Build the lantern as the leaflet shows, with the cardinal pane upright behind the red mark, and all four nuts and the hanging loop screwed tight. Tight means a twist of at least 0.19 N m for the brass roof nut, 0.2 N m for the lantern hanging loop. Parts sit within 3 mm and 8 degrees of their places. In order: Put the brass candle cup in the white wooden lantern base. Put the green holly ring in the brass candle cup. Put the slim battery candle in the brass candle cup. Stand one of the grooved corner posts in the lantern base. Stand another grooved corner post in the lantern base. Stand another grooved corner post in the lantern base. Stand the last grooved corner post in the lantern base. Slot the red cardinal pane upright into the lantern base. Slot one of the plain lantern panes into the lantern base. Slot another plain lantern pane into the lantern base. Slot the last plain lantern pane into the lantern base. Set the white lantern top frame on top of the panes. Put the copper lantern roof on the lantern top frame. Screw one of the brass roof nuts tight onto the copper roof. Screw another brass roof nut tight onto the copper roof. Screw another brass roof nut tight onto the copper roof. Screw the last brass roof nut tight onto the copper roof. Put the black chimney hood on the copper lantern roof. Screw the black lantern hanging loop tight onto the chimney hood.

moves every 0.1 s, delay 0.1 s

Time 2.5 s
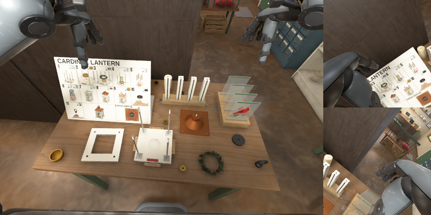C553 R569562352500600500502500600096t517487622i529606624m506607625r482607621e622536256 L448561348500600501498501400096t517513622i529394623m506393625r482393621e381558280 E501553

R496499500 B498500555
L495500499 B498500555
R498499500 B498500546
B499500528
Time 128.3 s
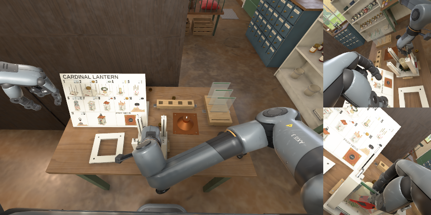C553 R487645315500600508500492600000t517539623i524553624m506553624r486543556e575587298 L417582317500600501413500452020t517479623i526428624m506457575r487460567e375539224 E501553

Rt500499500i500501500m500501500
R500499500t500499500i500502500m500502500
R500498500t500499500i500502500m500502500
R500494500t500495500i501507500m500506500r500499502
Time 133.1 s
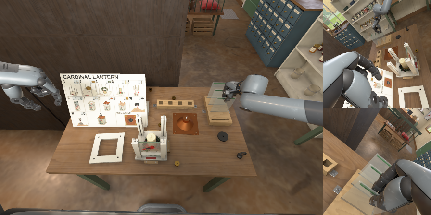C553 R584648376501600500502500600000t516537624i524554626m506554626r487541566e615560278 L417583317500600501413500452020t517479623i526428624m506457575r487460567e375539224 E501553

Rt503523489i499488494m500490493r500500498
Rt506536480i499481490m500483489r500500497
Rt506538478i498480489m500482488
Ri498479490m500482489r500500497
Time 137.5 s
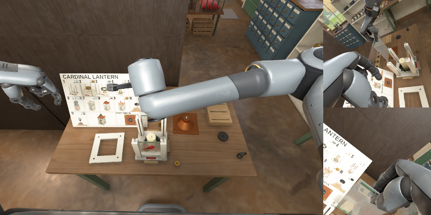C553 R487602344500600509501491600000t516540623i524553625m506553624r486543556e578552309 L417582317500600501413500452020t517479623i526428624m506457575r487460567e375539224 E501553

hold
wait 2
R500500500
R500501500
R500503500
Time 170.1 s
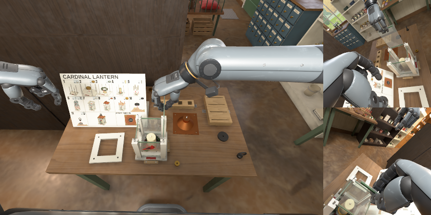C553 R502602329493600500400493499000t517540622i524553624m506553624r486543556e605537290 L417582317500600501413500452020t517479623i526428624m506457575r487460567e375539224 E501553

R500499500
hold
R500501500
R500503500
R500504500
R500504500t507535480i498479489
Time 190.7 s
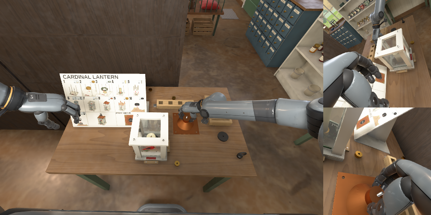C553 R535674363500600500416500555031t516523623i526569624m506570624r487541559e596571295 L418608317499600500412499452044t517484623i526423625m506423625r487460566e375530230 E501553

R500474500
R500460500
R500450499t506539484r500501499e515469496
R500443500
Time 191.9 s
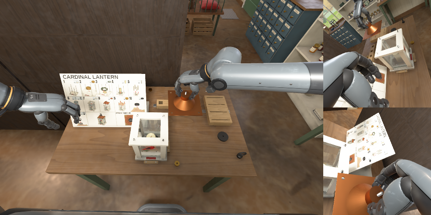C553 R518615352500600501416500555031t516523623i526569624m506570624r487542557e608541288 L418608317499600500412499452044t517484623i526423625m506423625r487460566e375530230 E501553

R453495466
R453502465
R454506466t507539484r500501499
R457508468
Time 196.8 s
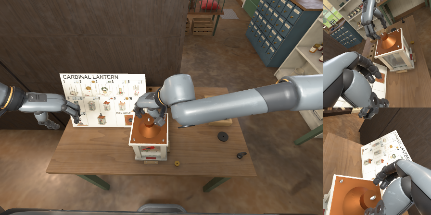C553 R487615329500600501417500555049t517515623i527580625m506580625r487540566e595551299 L418608317499600500412499452044t517484623i526423625m506423625r487460566e375530230 E501553

R517474488500515500500t500510499i500495500m500495499r500500498
R516485488500513500500t500497500i500501500m500499500r500500501
R511497491500509500500
R508504494500507500500m500502501
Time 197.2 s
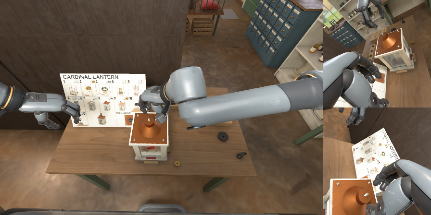C553 R493608325500600501427499569041t517519623i526577625m506577624r487540566e600549296 L418608318499600500412499452044t517484623i526423625m506423625r487460566e375531230 E501553

R507505496500506500500m500501500
R507504496500506499500e503500498
R507504494500506499500
R505503493500505500500e502512497
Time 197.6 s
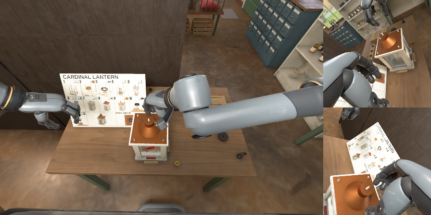C553 R496609323501600501434500575046t517516623i526579625m506578624r487540567e602549294 L418608317499600500412499452044t517484623i526423625m506423625r487460566e375531229 E501553

R502503492500504500500e503545492
R505504494500506500500e501578481
R508506495500507500500e492598467
R511507495500508500500e481597456
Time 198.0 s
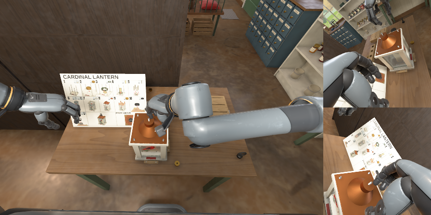C553 R498611320501600501441500581047t517515623i526579625m506578624r487540567e602579286 L418608317499600500412499452044t517484623i526423625m506423625r487460566e375530230 E501553

R512508494500509500500e476579454
R511508493501510499500e476558458
R510508493501509499500e476544462
R509509493500508499500e478535464
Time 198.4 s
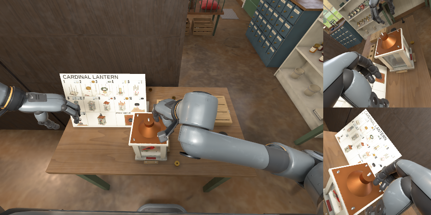C553 R503615317500600500452500588047t517515623i526579625m506578624r487540567e592606267 L418608317499600500412499452044t517484623i526423625m506423625r487460566e375531230 E501553

R512514491500511499500e481529460
R520526486500518499500e490523446
R526539481500522499500e503512441
R524548481500521500500e513502447
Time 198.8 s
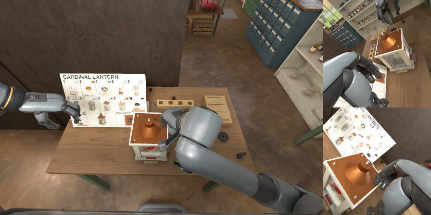C553 R511624311501600499472501596047t517515623i526579625m506578624r487540567e588616245 L418609317499600500412499452044t517484623i526423625m506423625r487460566e375530229 E501553

R518553485501516500500
R513555490501511499500
R508557494500507499500
R503558497500504500500e503497485
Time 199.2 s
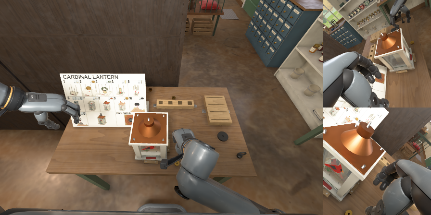C553 R518647306502600500493500600047t517515623i526579625m506578624r487540567e592614230 L418608317499600500412499452044t517484623i526423625m506423625r487460566e375531230 E501553

R501556498e501498492
R501552499e498500496
R501545500e496502498
R500533500e496503500
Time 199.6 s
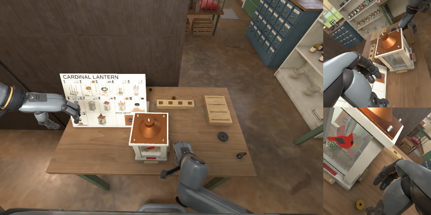C553 R519671305502600500496500600047t517515623i526579625m506578624r487540567e591614228 L418608317499600500412499452044t517484623i526423625m506423625r487460566e375531230 E501553

R500521500
R500509500
R500502500
hold
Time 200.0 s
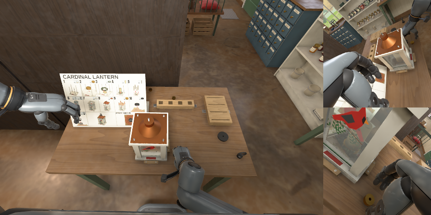C553 R519678305502600500496500600047t517515623i526579625m506578624r487540567e590615228 L418608317499600500412499452044t517484623i526423625m506423625r487460566e375530230 E501553

hold
hold
R500507501t500501500i500499500m500499500
R500513501499501500500t500505500i500495500m500495500
R500515500
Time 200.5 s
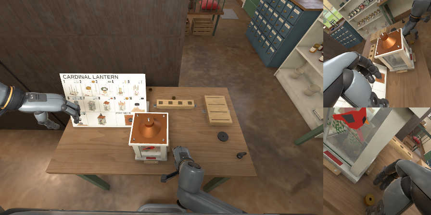C553 R519680305502600500496500600046t517516623i526578625m506578624r487540567e589615228 L418608317499600500412499452044t517484623i526423625m506423625r487460566e375530230 E501553

R500513500t500505500i500495500m500495500
Rt500504500i500495500m500495500
R500502500t500504500i500495500m500495500
Ri500495500m500495500
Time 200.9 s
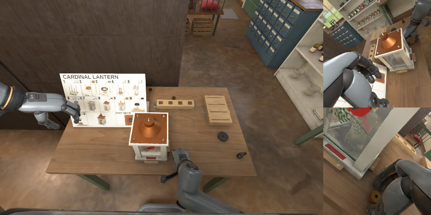C553 R519684305502600499496501600034t517521624i526572625m506571624r487540567e589616228 L418608317499600500412499452044t517484623i526423625m506423625r487460566e375531230 E501553

Rt500504500i500495500m500495500
Rt500504500i500495500m500495500
Rt500504500i500495500m500495500
Rt500504500i500495500m500495500
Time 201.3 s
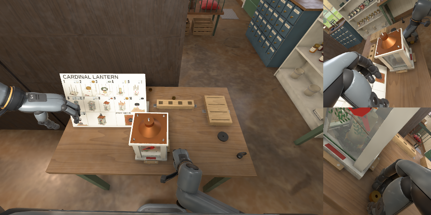C553 R519685305502600499496501600024t517526624i525566625m506565624r487540567e588616228 L418608317499600500412499452044t517484623i526423625m506423625r487460566e375531230 E501553

Rt500504500i500495500m500495500
Rt500499500i500495500m500499500
Rt500501500i500499500
Rt500507498i500498499m500498499r500500499
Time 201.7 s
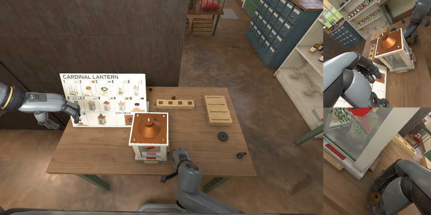C553 R519684305502600499496501600019t517526624i525561625m506562625r487540567e589616228 L418608317499600500412499452044t517484623i526423625m506423625r487460566e375531230 E501553

Rt501513497i500497498m500495498r500500497
Rt501511497
Rt501509498i500496499r500500497
Rm500494498r500500497
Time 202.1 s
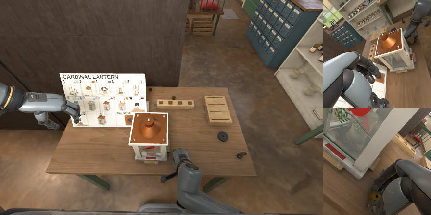C553 R519685305502600499496501600017t517529623i525562624m506562625r487540564e588616228 L418608317499600500412499452044t517484623i526423625m506423625r487460566e375530230 E501553

Rr500500497
Rt501509498i500495499r500500497 B499500499
B494500490
Rt501510498r500501497 B486500473
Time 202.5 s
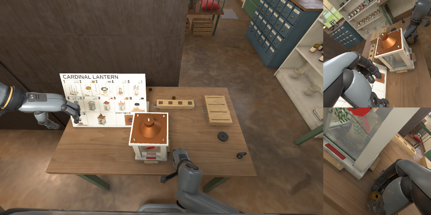C553 R519685305502600499496501600016t517529623i525561625m506562625r487540560e589616227 L418608317499600500412499452044t517484623i526423625m506423625r487460566e375530229 E501553

R501500498 L501499498 B477501453
Rt501511497r500501498 L502498497 B470502438
Rt501512497i500495498m500493497r500501498 L503498497 B467502433
R502500498 B469502437
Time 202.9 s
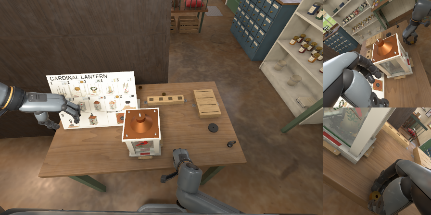C553 R519685305502600499497501600016t517529623i525561625m506562625r487542558e588616228 L418608318499600500412499452044t517484623i526423625m506423625r487460566e375530230 E501553

Ri500494498r500501499 B475502448
B483501465
R498500503 L497502503 B493501486
R498500503
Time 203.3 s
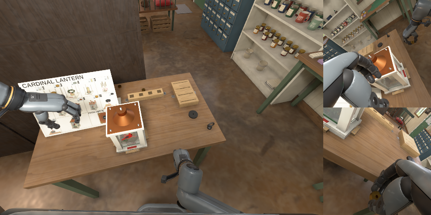C553 R519684305501600500496501600016t517529623i525561624m506562624r486542557e589616229 L418608318499600500412499452044t517484623i526423625m506423625r487460566e375531231 E501553

L499501502
hold
hold
hold
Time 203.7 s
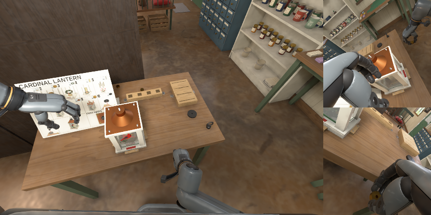C553 R519685305502600499496501600016t517529623i525561624m506562624r486542557e589616227 L418608317499600500412499452044t517484623i526423625m506423625r487460566e375530229 E501553

hold
hold
hold
hold
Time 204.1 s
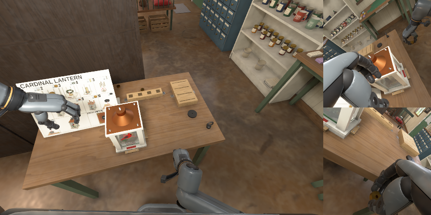C553 R519684305502600499496501600016t517529623i525561624m506562624r486542557e589616228 L418608317499600500412499452044t517484623i526423625m506423625r487460566e375530230 E501553

R498489501500495500500 B500500500
R495477503500489500500
R491470505500481500500
R488467507500475500500
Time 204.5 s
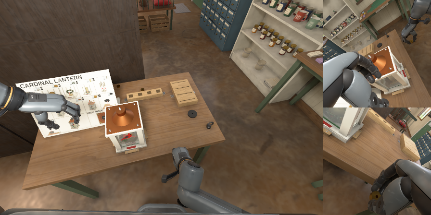C553 R517676307502600500481501598016t517529623i525561624m506562624r486542557e593613232 L418608317499600500412500452044t517484623i526423625m506423625r487460566e375531230 E501553

R486465509500471501500e524482536
R485465509499470501500e524478543
R485465509499470500500
R485465509500470500500
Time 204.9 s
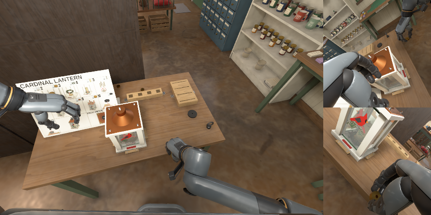C553 R511663310501600500445501584016t517529623i525561624m506562624r486542557e602605249 L418608317499600500412499452044t517484623i526423625m506423625r487460566e375530230 E501553

R485464509500470501500
R486464509499469501500
R485464509499469501500
R485464509499470501500
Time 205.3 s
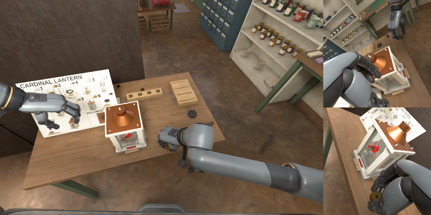C553 R505648314501600500414501551016t517529623i525561624m506562624r486542557e607591269 L418608317499600500412499452044t517484623i526423625m506423625r487460566e375530230 E501553

R485466509499470501500
R485469510500470500500
R485475510500470500500
R485480509499470501500
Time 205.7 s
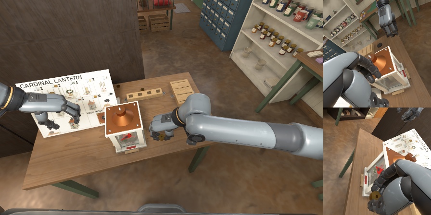C553 R497633319500600501400500503016t517529623i525561624m506562624r486542557e603577286 L418608317499600500412499452044t517484623i526423625m506423625r487460566e375530230 E501553

R485486509499470501500
R485492509500469501500
R485496509500469500500
R484498509500470500500
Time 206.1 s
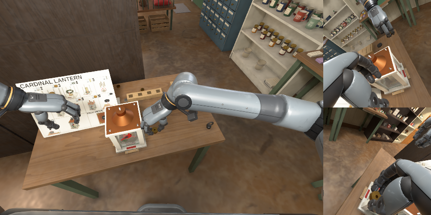C553 R491629322499600500407499463016t517529623i525561624m506562624r486542557e591574297 L418608317499600500412499452044t517484623i526423625m506423625r487460566e375530230 E501553

R484498509500470500500
R485498509500470500500
R486499509501470500500
R486499509501470500500
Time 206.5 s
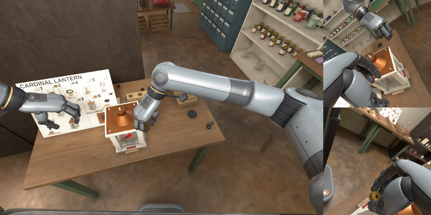C553 R485628326499600499433499426016t517529623i525561624m506562624r486542557e573573306 L418608317499600500412499452044t517484623i526423625m506423625r487460566e375530230 E501553

R486499508501470500500
R485499508501471500500
R486500508501472500500
R488501507500475500500
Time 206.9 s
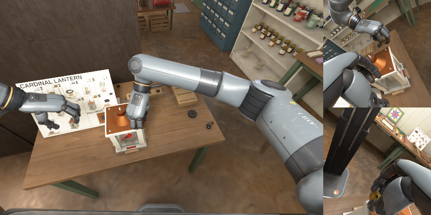C553 R478628330498600499471499404016t517529623i525561624m506562624r486542557e554571309 L418608317499600500412499452044t517484623i526423625m506423625r487460566e375530230 E501553

R491504505500482500500
R494506503501488500500
R498505502
hold
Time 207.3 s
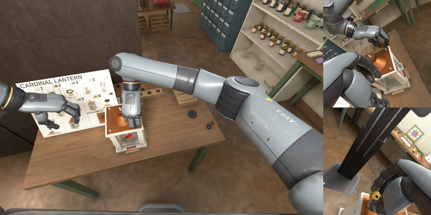C553 R475630332498600499496499400016t517529623i525561624m506562624r486542557e544570309 L418608317499600500412499452044t517484623i526423625m506423625r487460566e375530230 E501553

hold
hold
hold
R500501500
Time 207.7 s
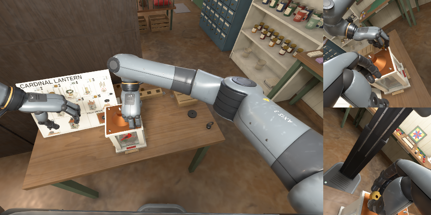C553 R475630332498600499496499400016t517529623i525561624m506562624r486542557e544570309 L418608317499600500412499452044t517484623i526423625m506423625r487460566e375530230 E501553

R500503500500499500500
R501504500
R501505500
R500505500
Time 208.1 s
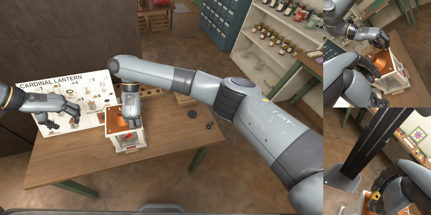C553 R475632332498600499497499400016t517529623i525561624m506562624r486542557e544571309 L418608317499600500412499452044t517484623i526423625m506423625r487460566e375530230 E501553

R500505500e499499500
R500504500e500498500
hold
hold
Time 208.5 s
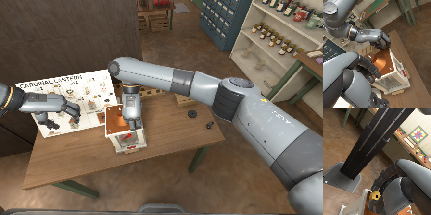C553 R475634332498600499497499400016t517529623i525561624m506562624r486542557e543570309 L418608317499600500412499452044t517484623i526423625m506423625r487460566e375530230 E501553

hold
R500500500500505500500t501515496m500492497
R500499500501511499500
R500499499501520499500i500494498
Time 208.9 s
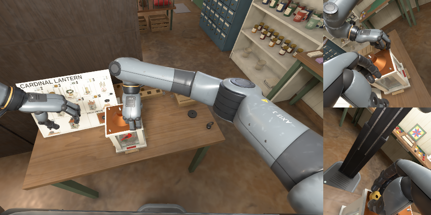C553 R475634332499600500489500401016t517529623i525561624m506562625r486542557e545571309 L418608317499600500412499452044t517484623i526423625m506423625r487460566e375530230 E501553

R500500499500530500500m500491496
R500500500500541500500e540508498
R499500500500549500500
R499501500500553501500
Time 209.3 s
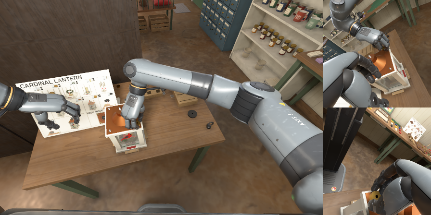C553 R475634332501600501436501423016t517529623i525561624m506562624r486542557e561574308 L418608317499600500412500452044t517484623i526423625m506423625r487460566e375530230 E501553

R500501500500553501500e549505488
R500501501500552500500
R499501501500550500500
R499501501500549501500
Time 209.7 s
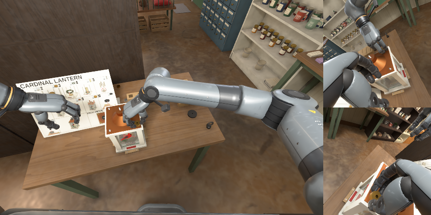C553 R475634332501600501400501499016t517529623i525561624m506562624r486542557e579576303 L418608317499600500412500452044t517484623i526423625m506423625r487460566e375530230 E501553

R499501501500549501500e514525482
R499501501500550501500
R499501502501552500500
R500501502501553499500
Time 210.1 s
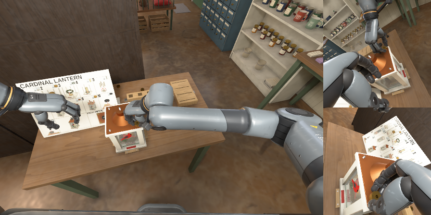C553 R474634332501600500420501560016t517529623i525561624m506562624r486542557e580589295 L418608317499600500412499452044t517484623i526423625m506423625r487460566e375530230 E501553

R500501502500554499500
R500501502500555499500
R501501502501555499500
R501501501501549499500e454516493
